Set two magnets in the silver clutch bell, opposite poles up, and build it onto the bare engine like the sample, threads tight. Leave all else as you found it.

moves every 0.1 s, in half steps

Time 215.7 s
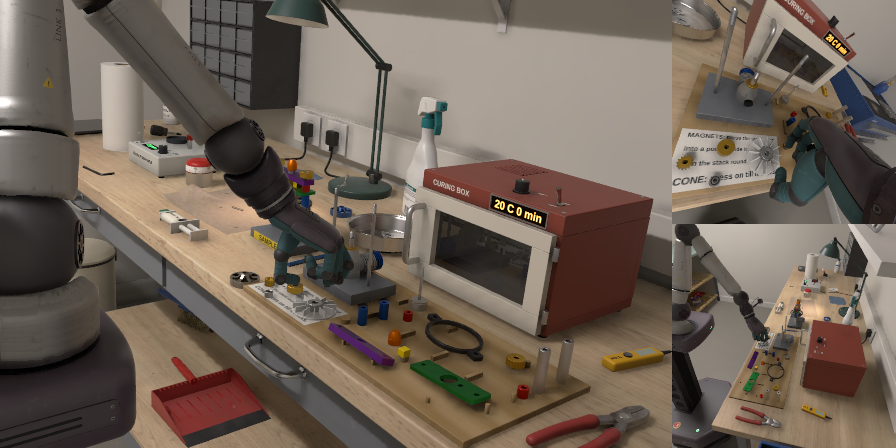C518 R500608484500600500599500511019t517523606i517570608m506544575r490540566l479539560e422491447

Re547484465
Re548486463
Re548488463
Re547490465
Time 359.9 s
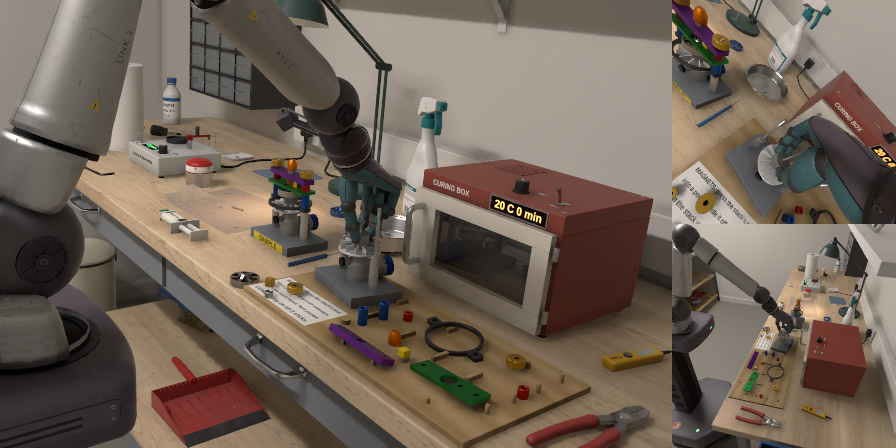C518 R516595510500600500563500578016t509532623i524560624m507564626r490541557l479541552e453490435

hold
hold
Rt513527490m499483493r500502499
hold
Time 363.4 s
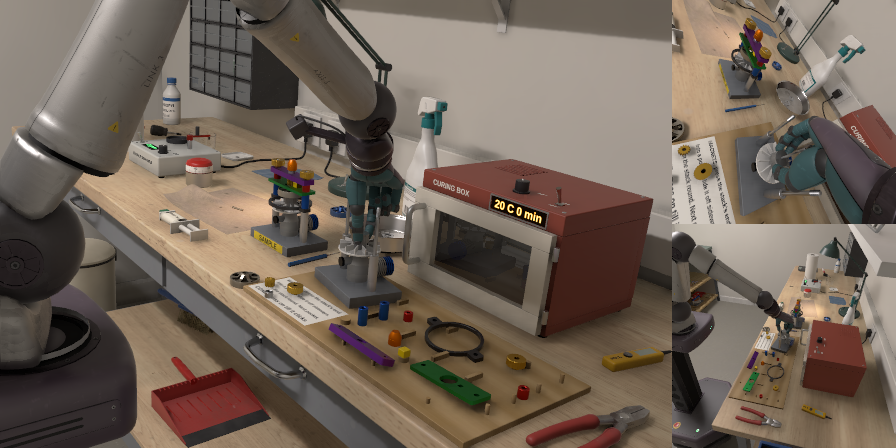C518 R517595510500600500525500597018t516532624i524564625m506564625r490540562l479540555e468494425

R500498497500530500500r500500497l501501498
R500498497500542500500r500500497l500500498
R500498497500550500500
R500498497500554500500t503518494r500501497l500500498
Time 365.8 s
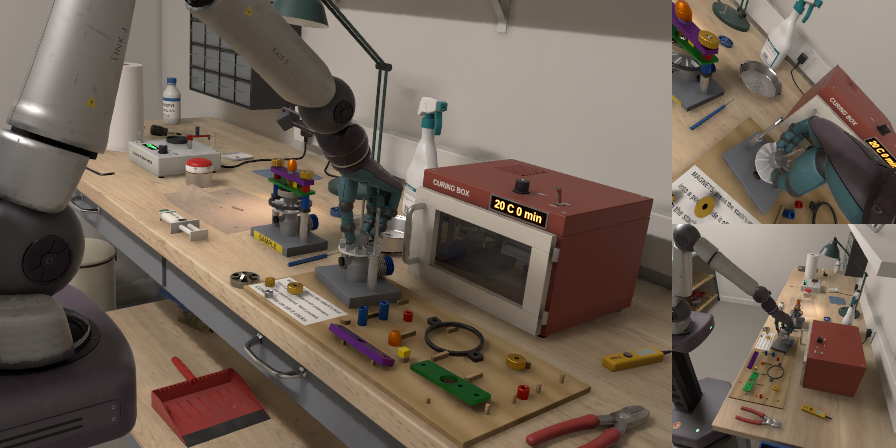C518 R517595510500600500567500574033t514523624i524571625m506571625r490541561l478539556e451490437

R497498497500478500500l501499504
R498498496500466500500r500501503
R500498497500458500500r500500502
R500488497500462500500
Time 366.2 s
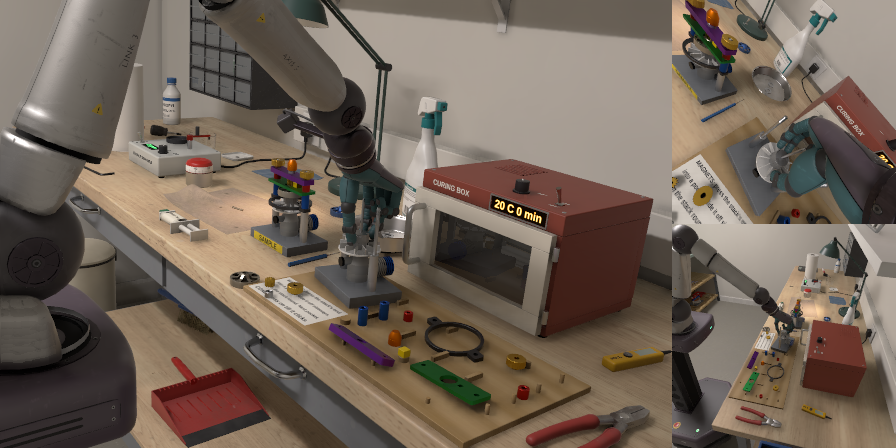C518 R517595510500600500553500585033t515523624i524571625m506571625r490541565l479539559e456490433

R500470497r500499501
R500440497
R499410499r500499501
R482398499500502500500t500488500i500512500m500512500
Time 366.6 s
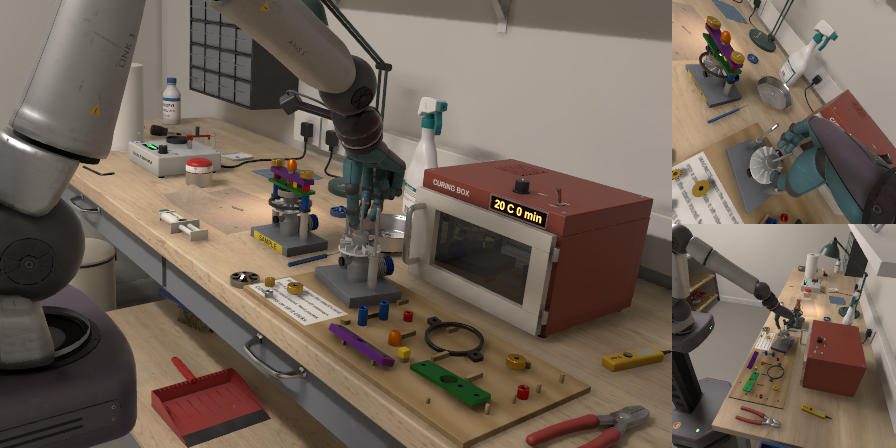C518 R517585510500600500547500589034t515522624i524572625m506571625r490540566l479539559e456490428

R451404503500512500500m500513500
R417428504500524500500
R388452508500532500500m500503500
R372472508500536500500
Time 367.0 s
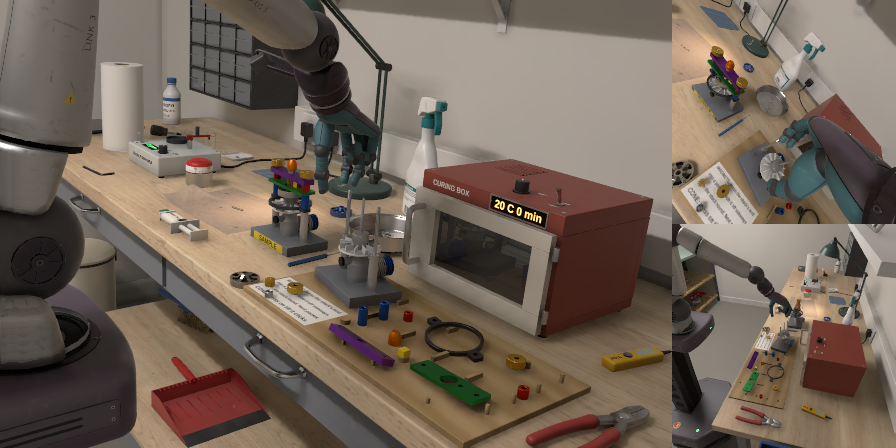C518 R504574511500600499557500582057t515511624i524583625m506583625r490540566l479539559e443486424

R363486509500540500500
R363498509501540501500
R367510507503540500500
R387536506503536500500
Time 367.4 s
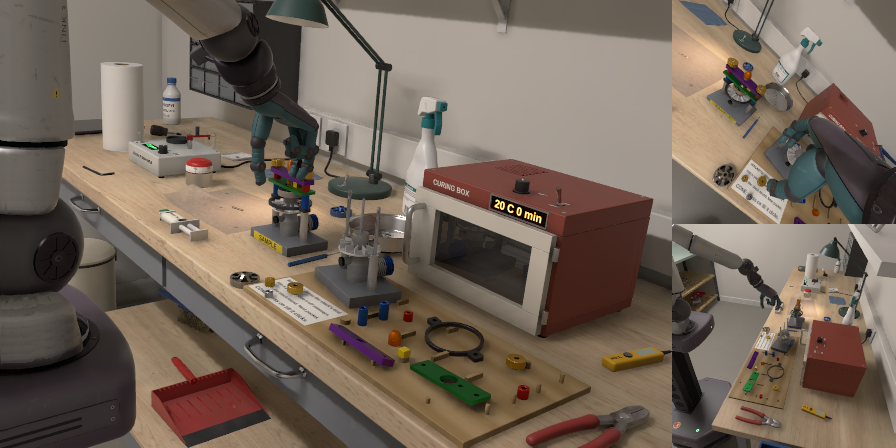C518 R482574512500600500573501568057t515511624i524583625m506583625r490540566l479539559e432484419

R410568506501528499500
R439602503501520499500
R466630501
R484640499
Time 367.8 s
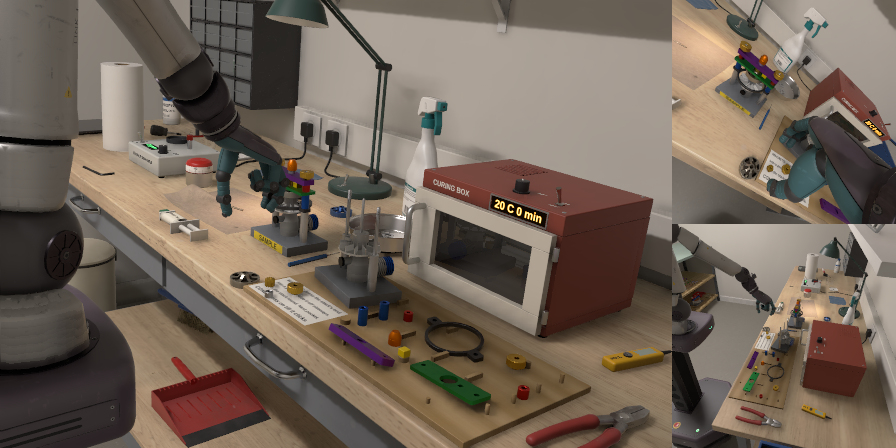C518 R473591513501600500580499560057t515511624i524583625m506583625r490540566l479539559e433485425

R494634497
R497612497
R498584496
R498554496
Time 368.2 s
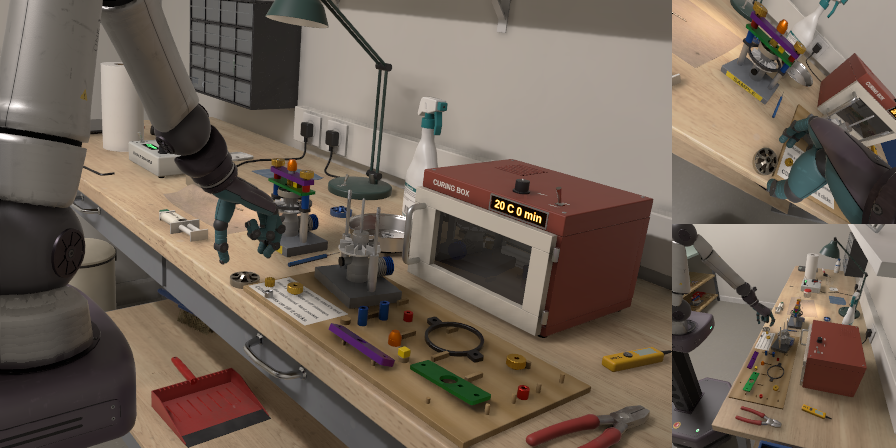C518 R472608513500600500580500560057t515511624i524583625m506583625r490540566l479539559e436488439

hold
hold
hold
hold
hold
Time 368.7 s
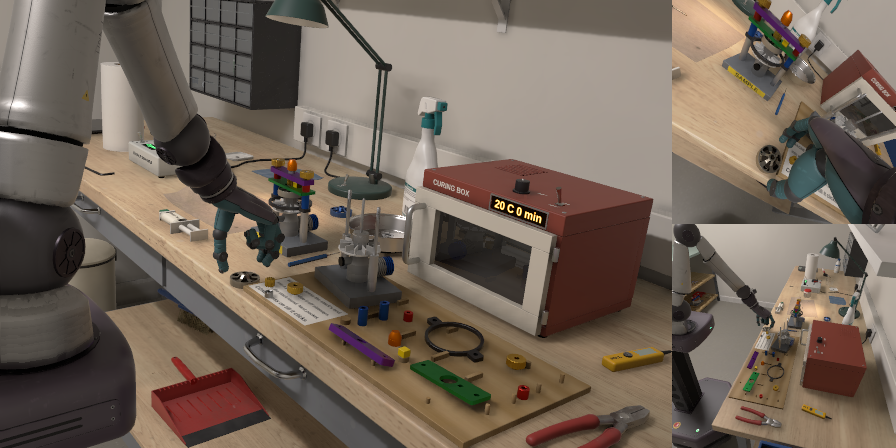C518 R472611513500600500580500560057t515511624i524583625m506583625r490540566l479539559e436489442

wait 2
R499508504
R499518510
R499528510
R500532506
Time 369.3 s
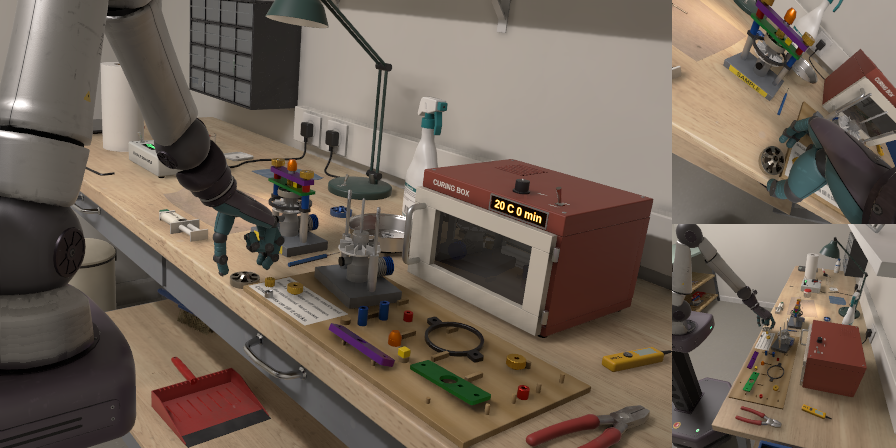C518 R472613514500600500580500560057t515511624i524583625m506583625r490540566l479539559e437490445

R500532500
R501528499
R500520497
Rt500506500i500495500m500495500
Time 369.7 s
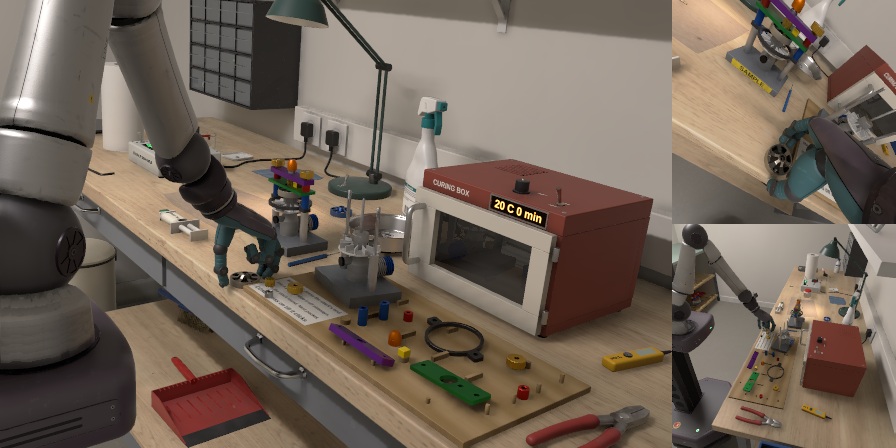C518 R472617515500600500580500560057t515511624i524583625m506583625r490540566l479539559e437492450

hold
Rt500505500i500495500m500495500
Rt500504500i500495500m500495500
Rt500504500i500495500m500495500
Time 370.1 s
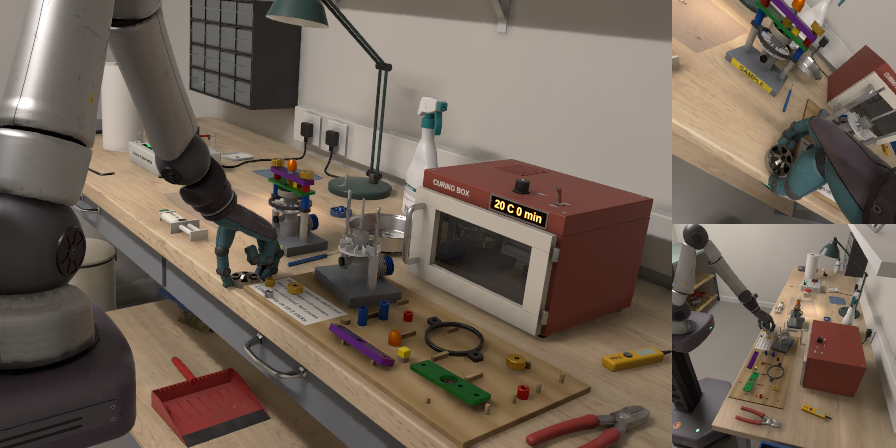C518 R472618515501600501580499560047t515517624i524578625m506579625r490540566l479539559e437492450

Ri500495500m500495500
Rt500499500i499500500m500495500
Rt501502500i499499500m500499500
Rt501508499i499497500m500498500r500500498l500501499
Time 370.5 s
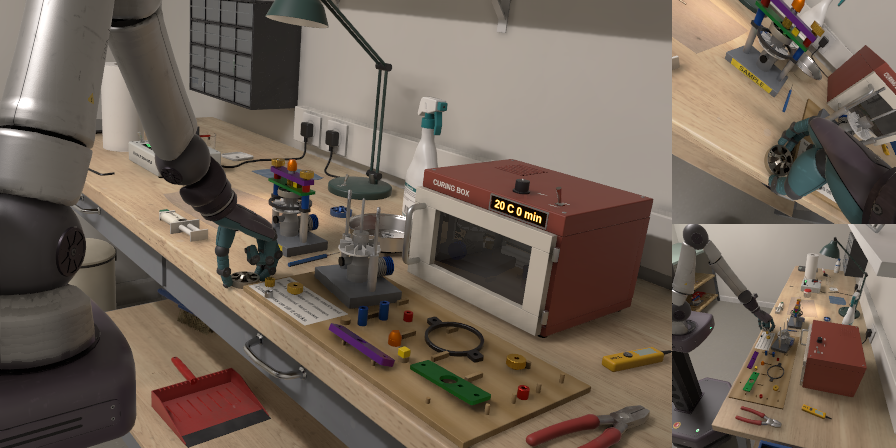C518 R472618515501600501580499560045t515516625i524577625m506576625r490540566l479539559e437492450

Rt501510498i500496499m500498499r500500497l501500497
R498500496i500494499m500496499l501500497
R498486496t500508499r500500497l501500497
R500464497r500500497
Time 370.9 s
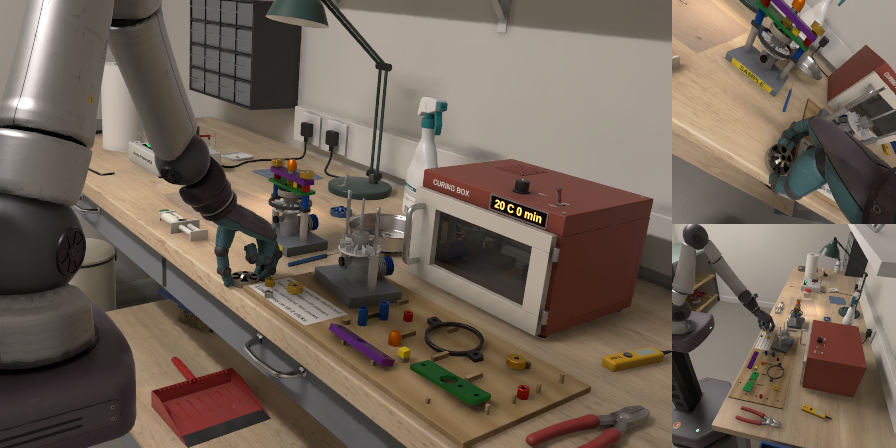C518 R472618515501600500580499560043t515519624i524577625m506576625r490540563l479539556e437492450

R500432497r500500497l500500498
R500404497
R500370497r500500497l500500498
R500346497
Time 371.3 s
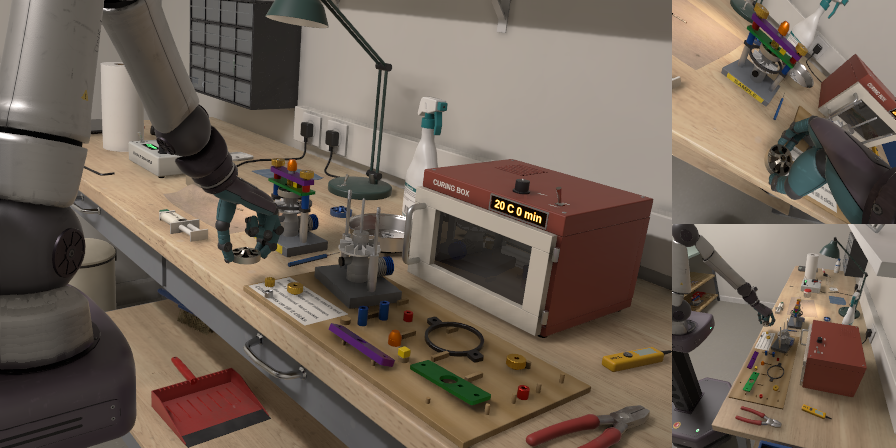C518 R472607515501600500580499560043t515518624i524576625m506576625r491540560l479539554e436488438

R508330497
R525330494499496501500r499501499l500501499
R566358488499486501500
R610396482499474501500
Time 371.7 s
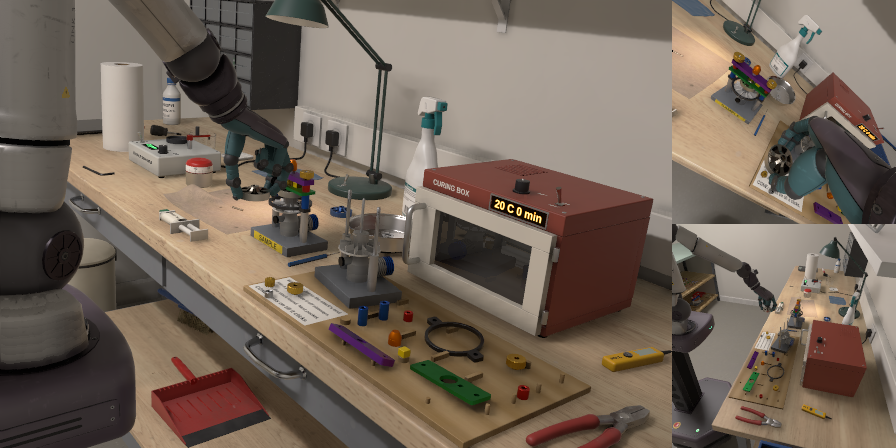C518 R475581515501600500580499560043t515518624i524576625m506576625r490540558l479540552e433484421

R646438478499466501500r500501499l500501499
R666468478500462500500
R661488478501464499500
R644498478501466499500t500509499r500502499l500501499
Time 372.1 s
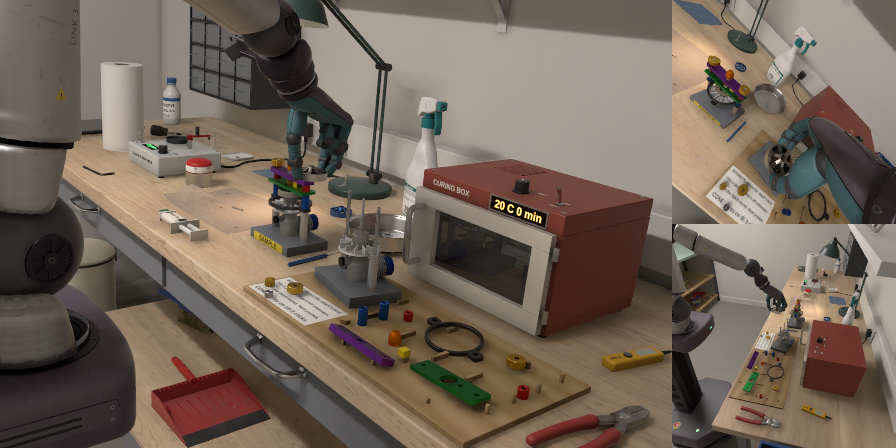C518 R497572512499600499569501573043t515518624i524576625m506576625r490541557l478541551e437485423

R613506482501474499500
R584514486
R551524490501492499500
R525530494
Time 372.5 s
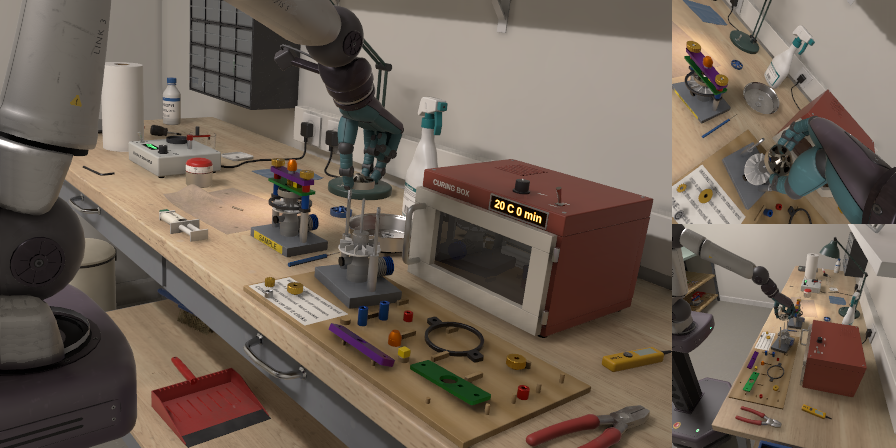C518 R516574510499600499558501581043t514518624i524576625m506576625r490543556l478542550e447487427

R510524495
hold
hold
hold
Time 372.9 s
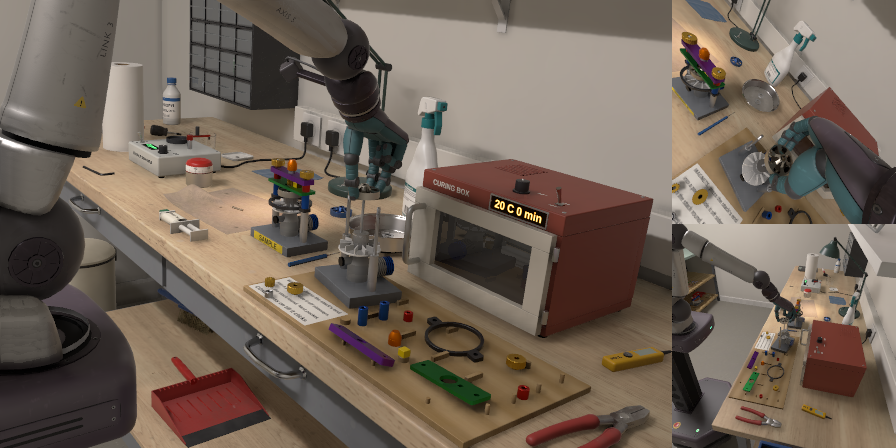C518 R517577510500600500558500582043t514518624i524576625m506576625r490543556l478542550e448487427

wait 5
R499500499
R501500499
R501502499
R501500499
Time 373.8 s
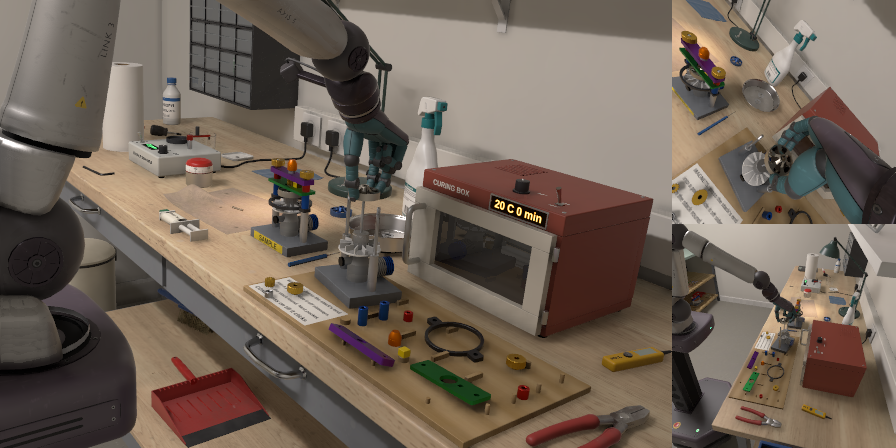C518 R517577510500600500558500582043t514518624i524576625m506576625r490543556l478542550e449487428

hold
hold
R499502499
R499506499
R499510499
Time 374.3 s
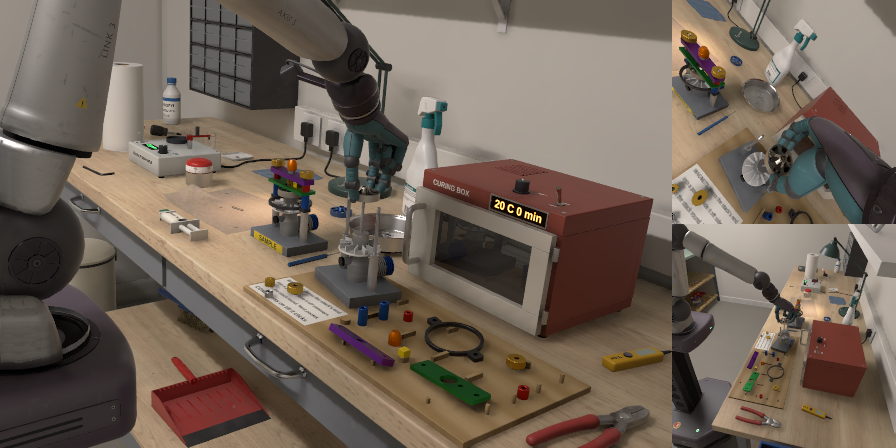C518 R517578510500600500558500582043t514518624i524576625m506576625r490543556l478542550e449487428

R500510497
hold
hold
hold
hold
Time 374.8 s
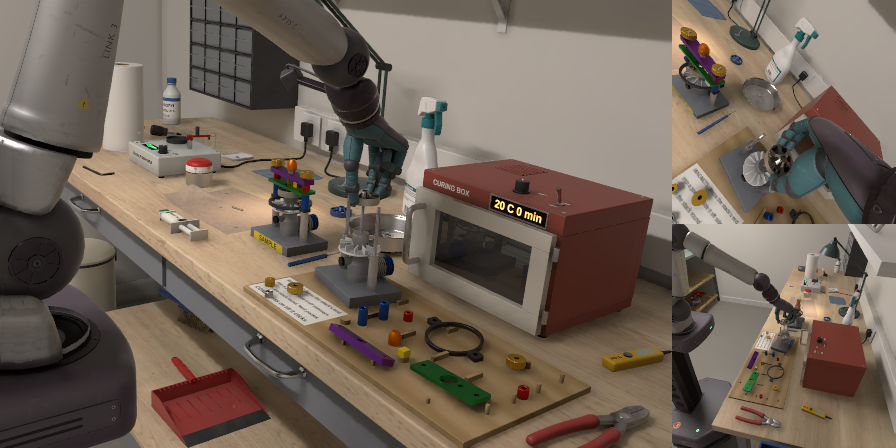C518 R517579510500600500558500582043t514518624i524576625m506576625r490543556l478542550e450488428

R499516499
R499536499
R499554499
R500560497
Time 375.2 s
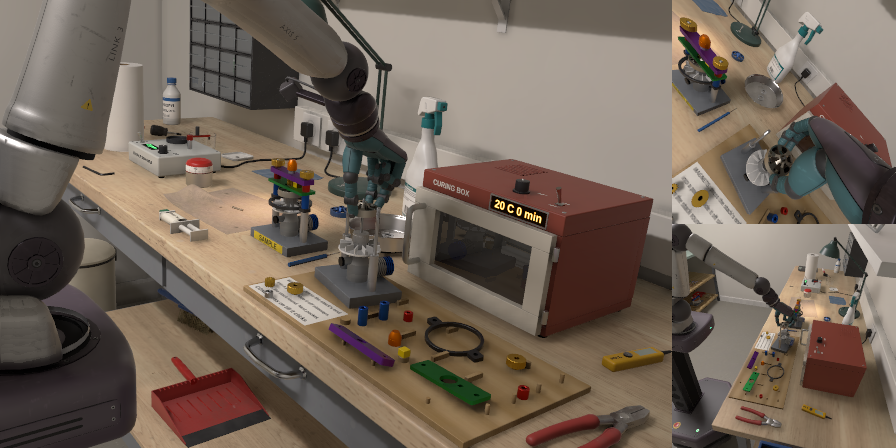C518 R517585510500600500558500582043t514518624i524576625m506576625r490543556l478542550e451488430

R500554497
R500542497t501507499i499497500m500497500
Rt500502500i500499500m500499500
Rt500499500i500501500m500501500
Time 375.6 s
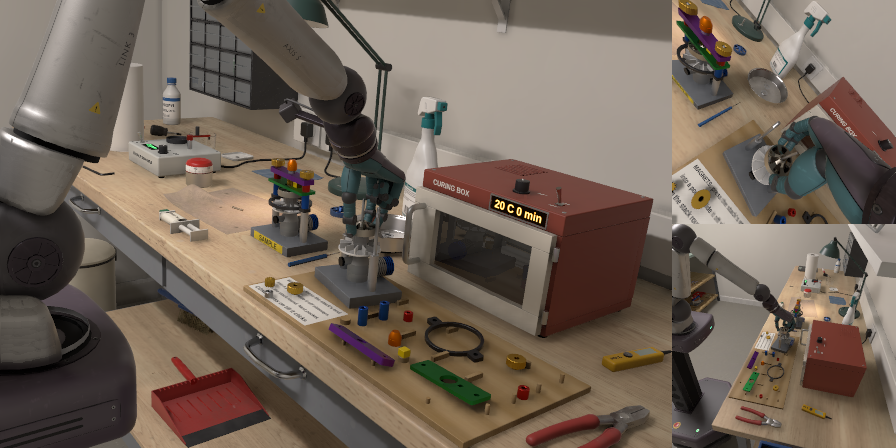C518 R517591510500600500558500582044t514517625i524576625m506576625r490543556l478542550e455490432

Rt500497500i500503500m500503500
Rt500495500i500505500m500505500
Rt500493500i500506500m500506500r500498504l500498504
R500500497i500504500r500499504l500499503
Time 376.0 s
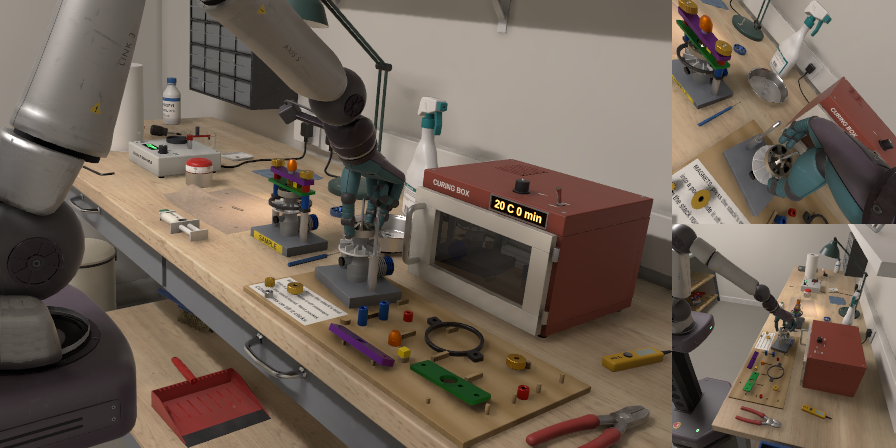C518 R517592510500600500558500582056t514511625i524582625m507582625r490542558l478541553e455490432

Rt501498500r500498507l501498505
R500496497l501499503
R499480499r500499505
R497458497r500500502l500500502
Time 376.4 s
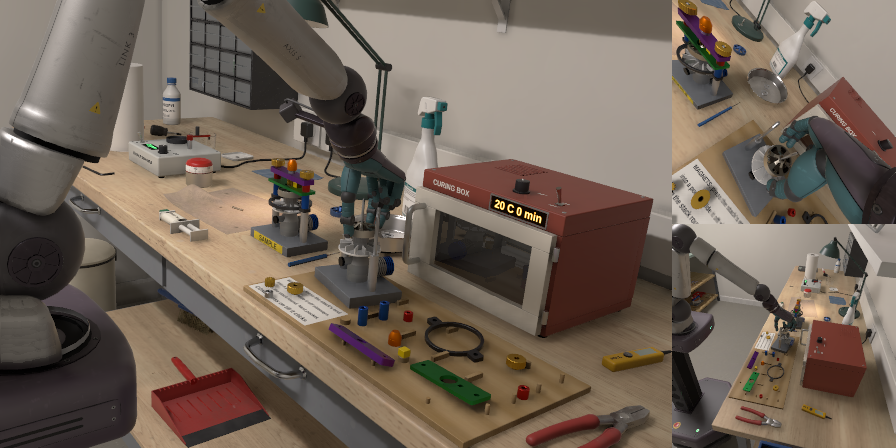C518 R517590510500600500558500582058t515510625i524583625m507583625r490540565l479539556e455490432

R497428497r500500502
R489408495500502500500t500506500i500494500m500494500l500500503
R460410493500514500500t500512500i500488500m500488500
R427426487500528500500t500511500i500488500m500488500
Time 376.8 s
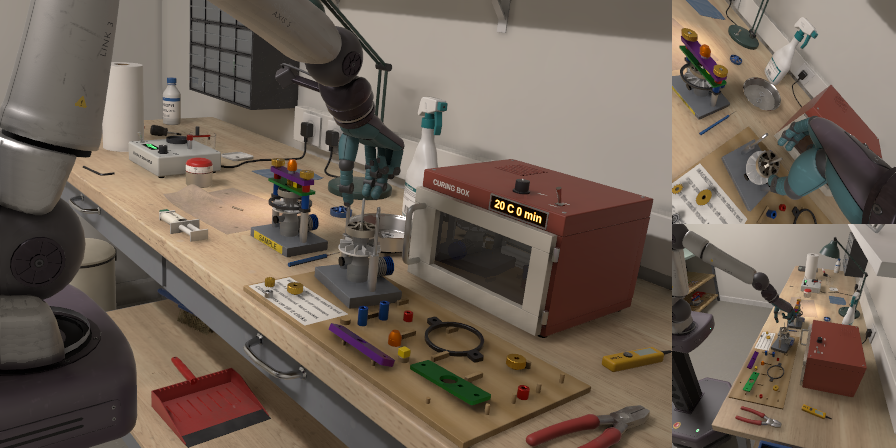C518 R514577510500600500561500579041t515518625i524574625m507574625r490540566l478539559e448487428

R395450484500542500500t500511500i500489500m500489500
R381468481500548500500t500503500i500495500m500495500
R378490478500550500500t500504500i500497500m500497500
R383510478501550499500t500502499i499498499m500498499
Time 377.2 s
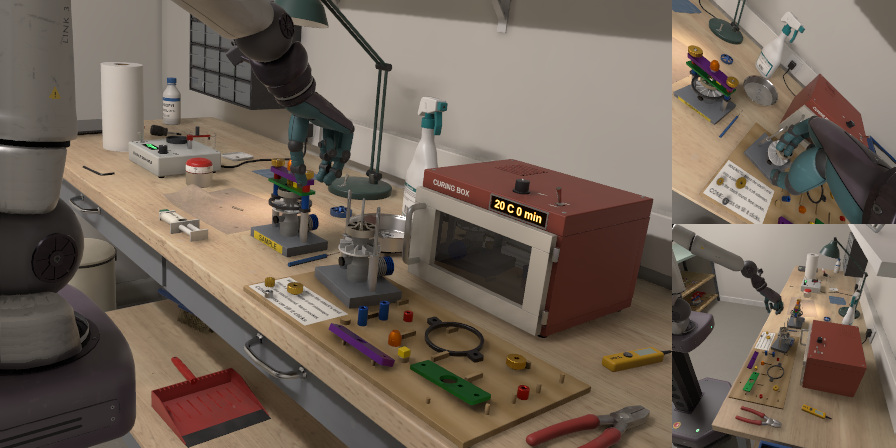C518 R498573507500600499576501565028t515525625i524567625m506567625r490540566l478539560e434484421

R398542481501544499500t500507498i499496499m500496499r500500498l501500498
R416570484501536499500t500502500i500499500m500499500r499500500l501500500
R446602490501524499500t500505499i500498500m500498500r500500499l500500499
R472622495t500506499i500498500m500498499r500500497l500500497
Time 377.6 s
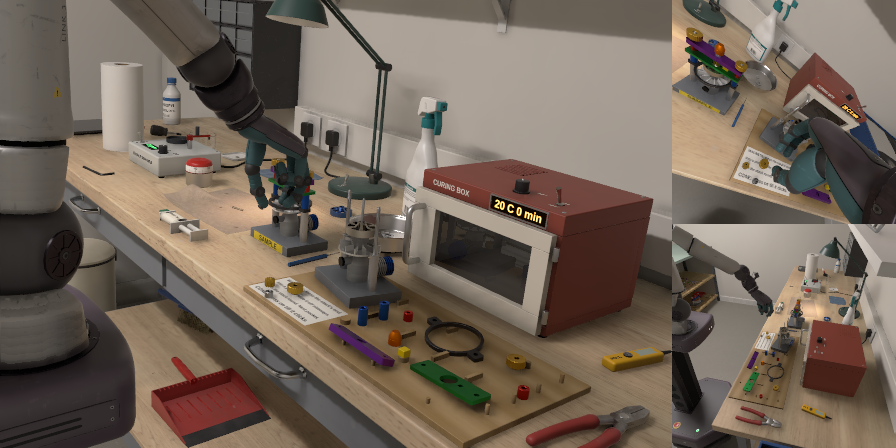C518 R483585505501600500589500546019t515531623i523564625m506564625r490540565l479539558e431484420

R489628498501506501500t500498501i500502501m500502501r500500501l500500501
R494620497m500503501
R497594497t500495501r500500502l500500502
R498568496
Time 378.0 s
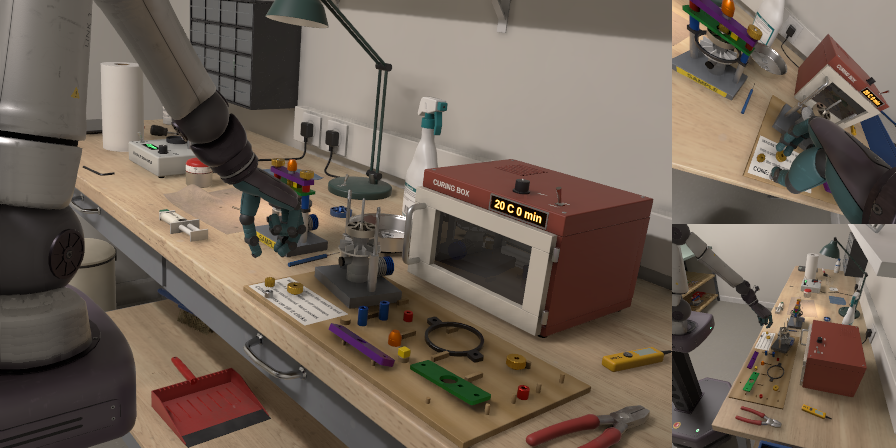C518 R482603505500600500589500545024t515528624i523566626m506566625r490540566l479539559e436486433

R498540496
hold
hold
hold
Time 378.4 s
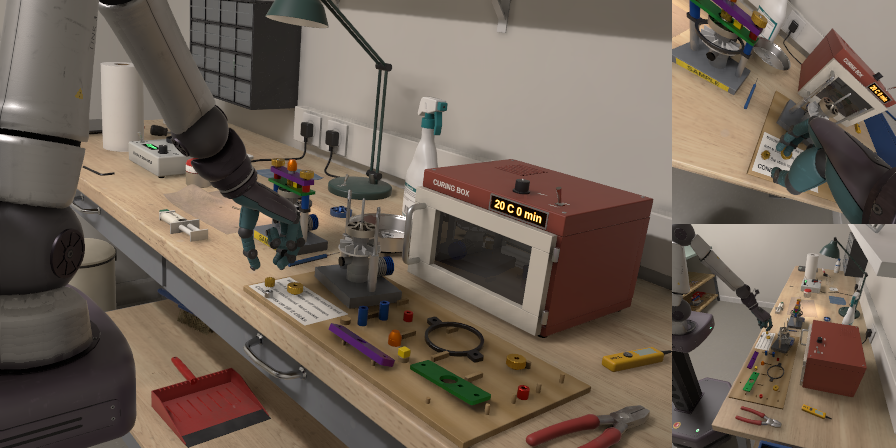C518 R482607505500600500589500545024t515527624i523566626m506566625r490540566l478539559e436487437

hold
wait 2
R500510508
R501522517
R502534521
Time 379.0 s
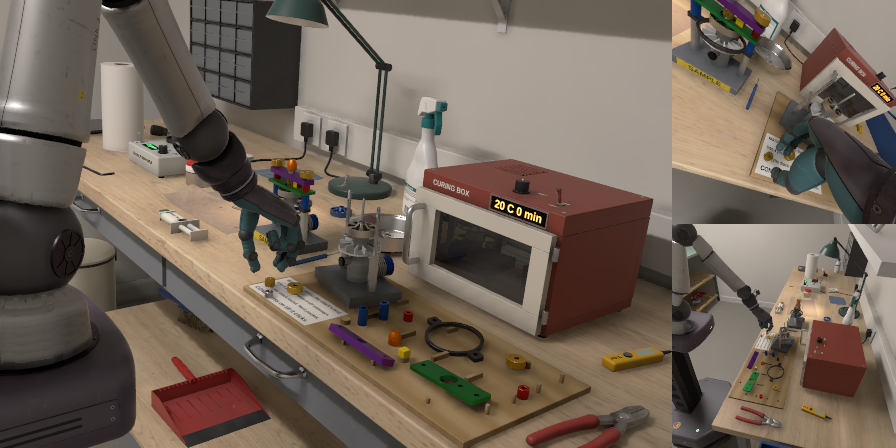C518 R482609507500600500589500545024t515527624i523566626m506567625r490540566l479539559e437488439

R501538520
R500536511
R500530503
R500520500
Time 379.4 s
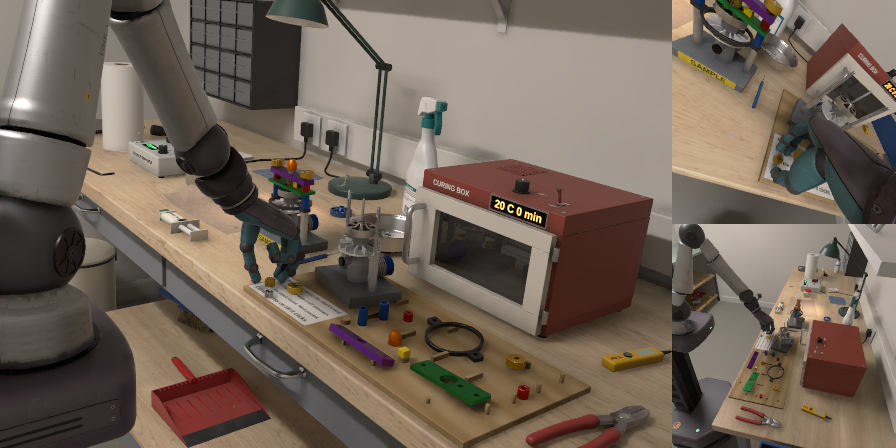C518 R482614509500600500589500545024t515527624i523566626m506567625r490540566l479539559e437491446

hold
hold
Rt500506500i500493500m500495500
hold
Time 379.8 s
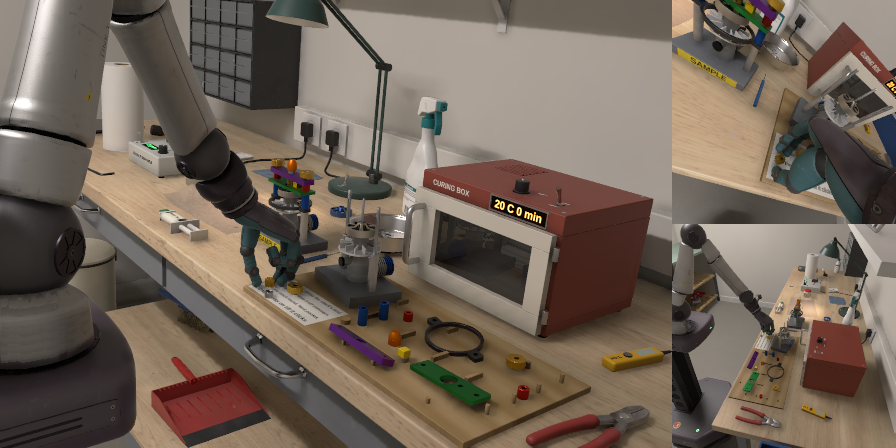C518 R482615509500600500589500545019t515530624i524564626m506564626r490540566l479539559e437491448

Rt500505500i500492499m500495500
Rt500504500i500492499m500494500
Rt500504500m500495500
Rt500504500i500495500m500494500
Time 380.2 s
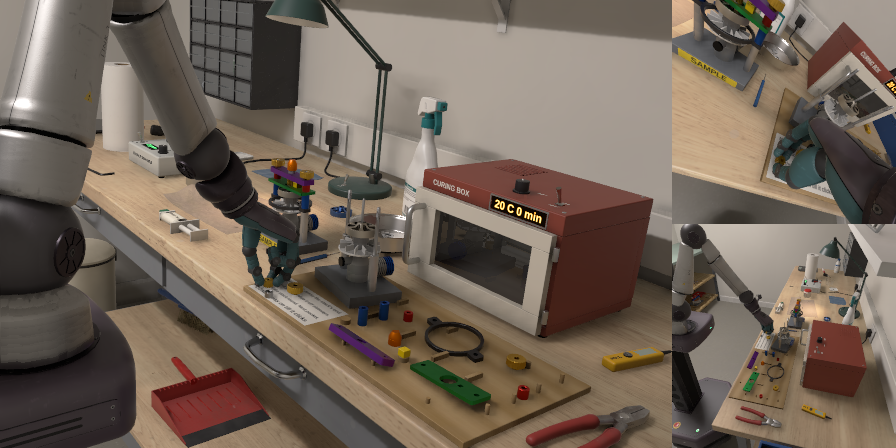C518 R482615509500600500589500545009t515534625i524556626m507559626r490540566l479539559e437491448

Rt500503499i500499500m500498499
Rt500507498i499498499m499497498r500500499l500500499
R500496497t501510496i499497498m499496497r500500497l501500497
R500482497t501509497
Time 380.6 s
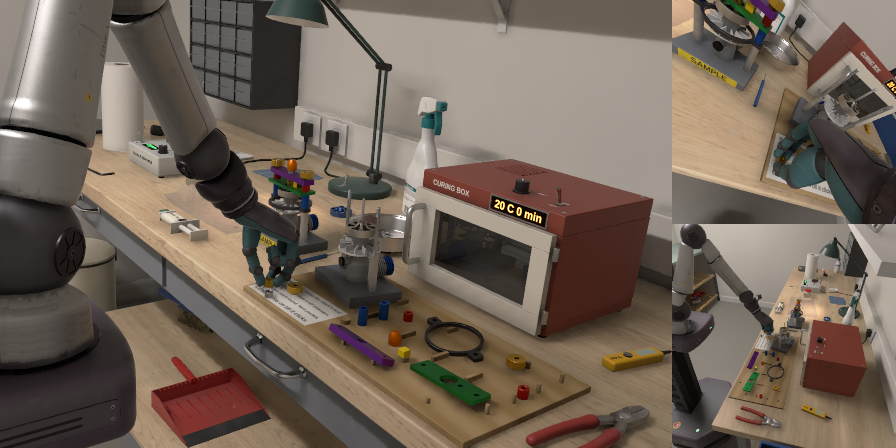C518 R482615509500600500589500545005t516536624i524554625m506558625r490540564l479539557e437491448

R500462497i499497499m500494498r500500497l501501497
R500434497t500507498r500500497
R501406496m500493497r500500497l500500498
R508374497t499508498m500493497r500500497l500500498
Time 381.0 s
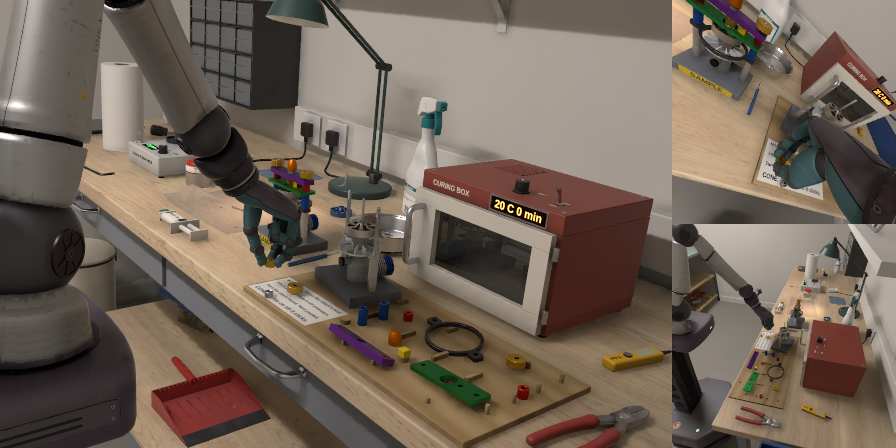C518 R483605509500600500589500545005t516536624i523554625m506558626r490540560l479540555e437488440

R524354498
R558354500500492500500i500497499r500501497l500501498
R593370500499486501500
R624398499499480501500
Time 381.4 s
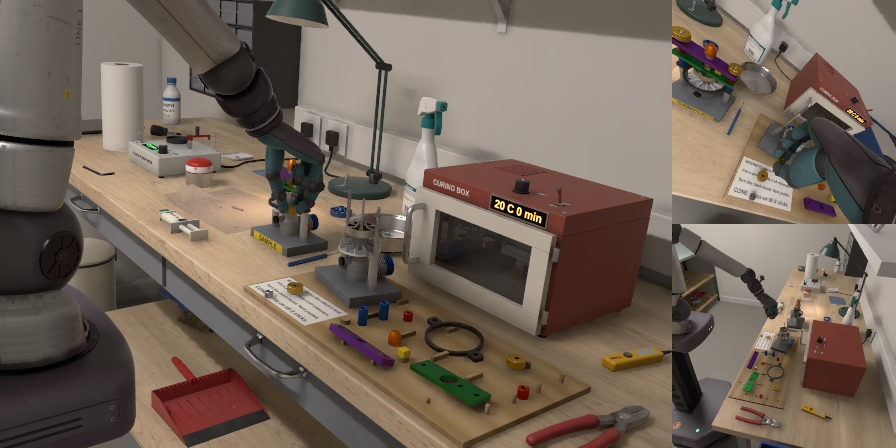C518 R492583509500600500588500548005t515536624i524553625m506558626r490541557l479541552e435485426

R639422498500480500500r500501499l500501499
R629444500501480499500
R608462499501484499500
R576480498501488499500i499498499r499501499l500500499
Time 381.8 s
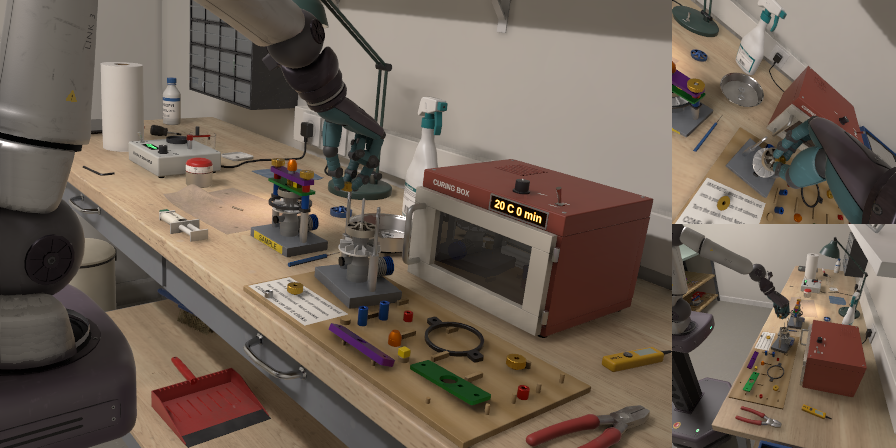C518 R512574510499600500583500556005t515536624i524553625m506558626r490541557l478542551e441486427

R552494497
R528500496
hold
hold
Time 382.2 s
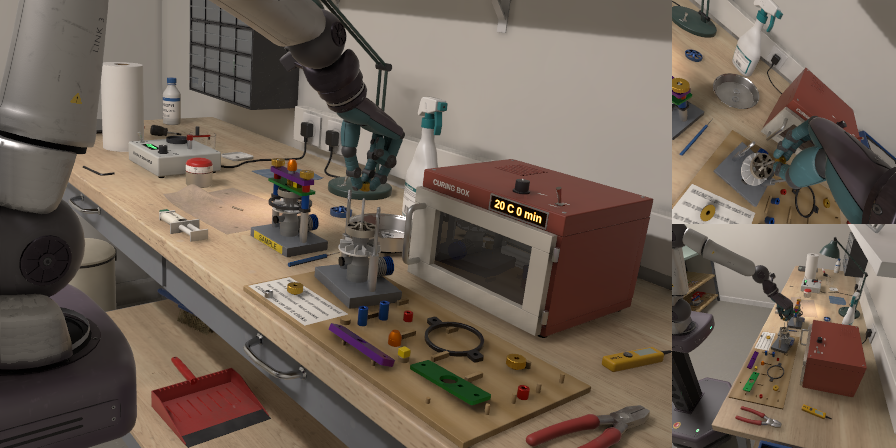C518 R517574510500600500581500558005t515536624i523553625m506558626r490542556l478542551e444487429

hold
R500498497
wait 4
R499506501497500497500
R497512503496500496500t499508497i500499500r500501500
R497516503496500496500
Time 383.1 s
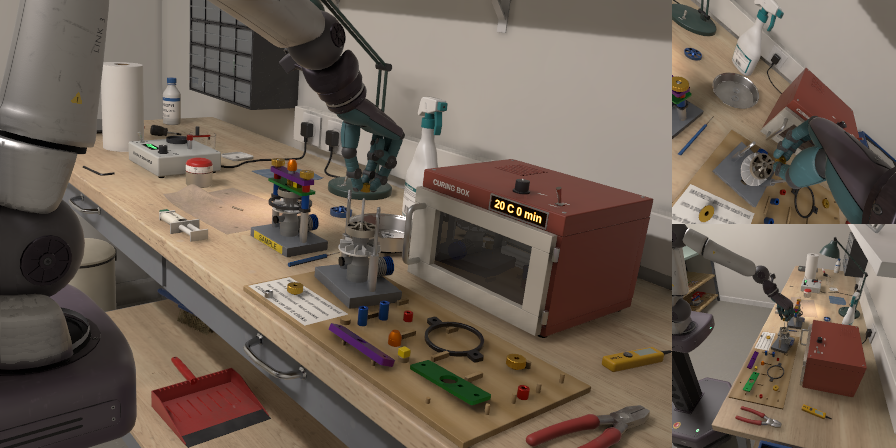C518 R517575510501600499581500558005t515536624i524553625m506558626r490542556l478542551e444487430

R499514501
hold
R499504499499500499500
hold
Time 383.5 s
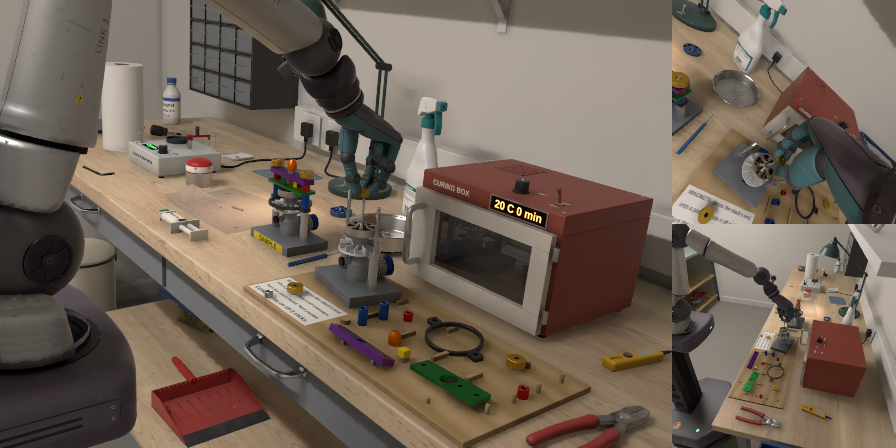C518 R517577511502600498581500558005t515536624i524554625m506558626r490543556l478542551e445487431

hold
hold
hold
R500502497
R503506497
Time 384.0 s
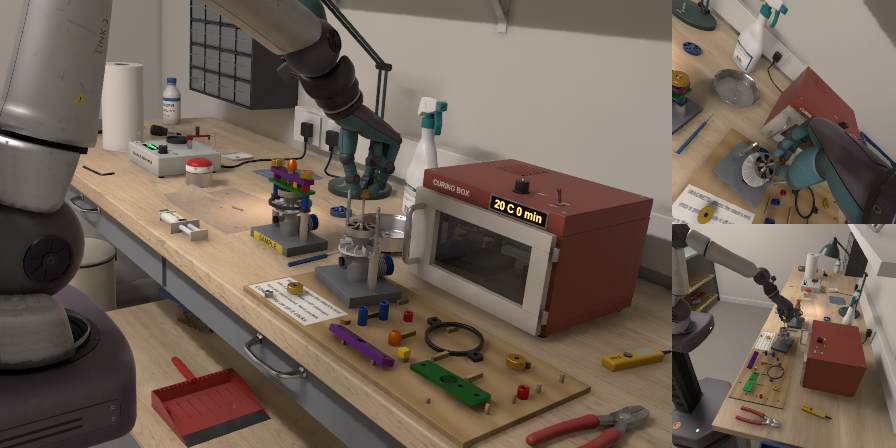C518 R517577511502600497581500558005t515536624i524554625m506558626r490543556l478542551e444487431

R503508497
R500508497
R500506497
hold
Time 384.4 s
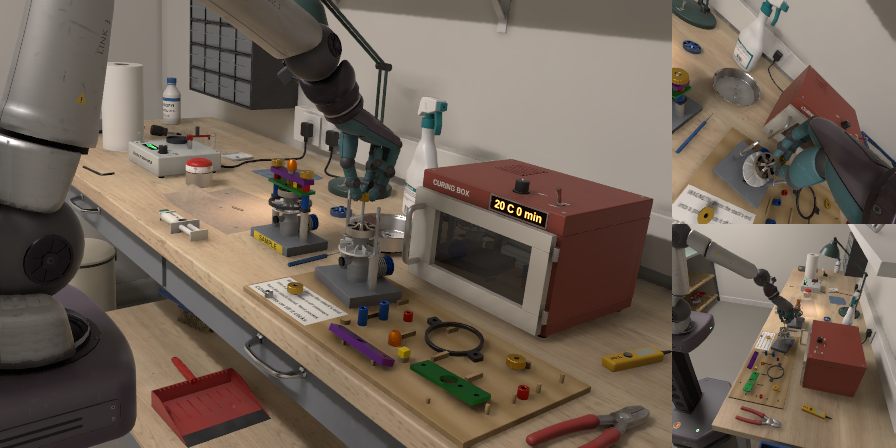C518 R517579511502600497581500558005t515536624i524553625m506558626r490543556l478542551e445487432

hold
hold
hold
R500510497
R500522497
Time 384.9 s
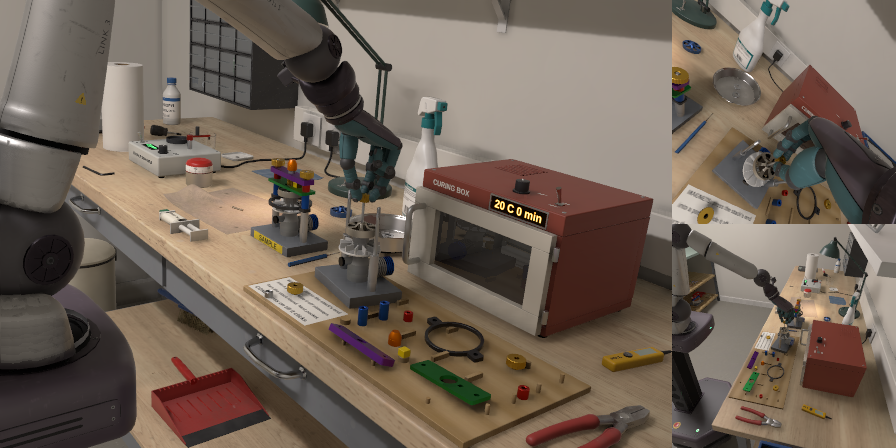C518 R517579511502600498581500558005t515536624i524553625m506558626r490543556l478542551e445487432

R498536496
R500540497
R500536497
R500524497t499506499m500495498
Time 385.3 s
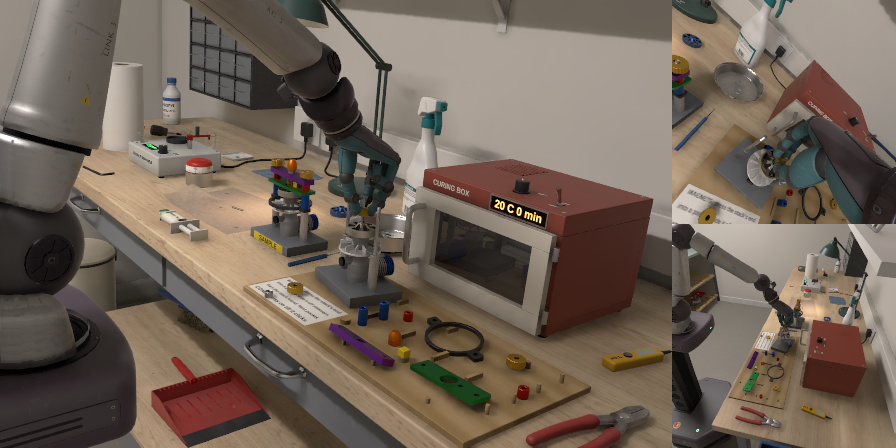C518 R517585511502600497581500558005t515535624i524553625m506558626r490543556l478542551e447488434

R498514496t500502500i500499500m500498500
Rt500499500i500501500m500501500
Rt500497500i500504500m500503500
R500500497t500495499i500506500m500505499
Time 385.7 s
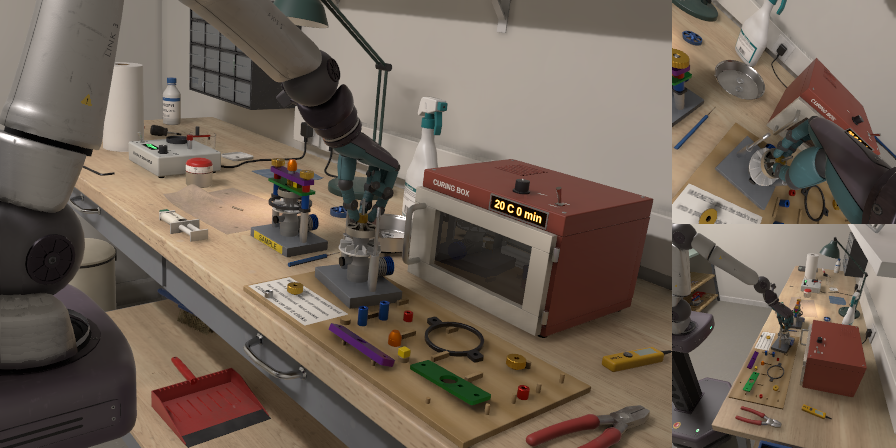C518 R517587511502600498581500558009t515534624i524555625m506560626r490543556l478542551e447489435

Rt500492500i501513500m500509499r500498503l501499504
Rt500495500i500510500m500506499r500498507l500499503
Rr500500505l501498506
R500494497r500500502l500499503
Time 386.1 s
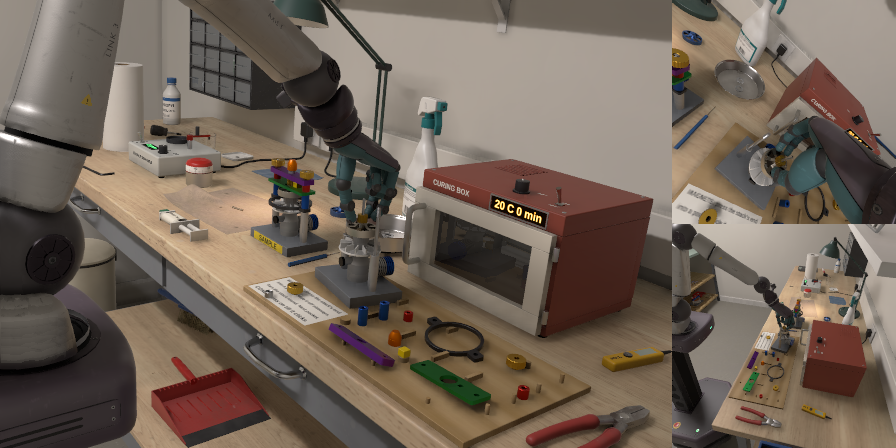C518 R517587511502600497581500558025t515527624i524566625m507567625r490541562l478540555e447489435

R500480497m500499500r500500502l500500503
R501458496l500500502
R511430486r500500502
R527410471r500500502l501500501
